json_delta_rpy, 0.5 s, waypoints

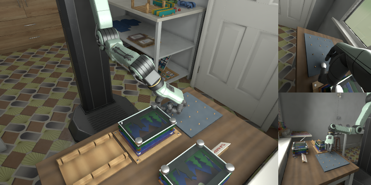R 646 61 741, 0 0 -100, 62 79 0, 18, tips 22 30 128, 23 82 130, 8 53 89, -13 48 80. Base. Camera 1057 -388 1304, -65 45 -61, 57 82 1

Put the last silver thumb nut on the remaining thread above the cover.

{"arm": {"position": {"x": -0.9, "y": -0.5, "z": -14.6}, "rotation": {"roll": 0.0, "pitch": -0.1, "yaw": 0.0}, "grip": 0.15, "thumb": {"thumb_x": 0.0, "thumb_y": 1.0, "thumb_z": 0.0}, "index": {"index_x": 0.0, "index_y": -2.0, "index_z": 0.0}, "middle": {"middle_x": 0.0, "middle_y": 0.0, "middle_z": 0.1}, "ring": {"ring_x": 0.0, "ring_y": 0.0, "ring_z": 0.1}}}
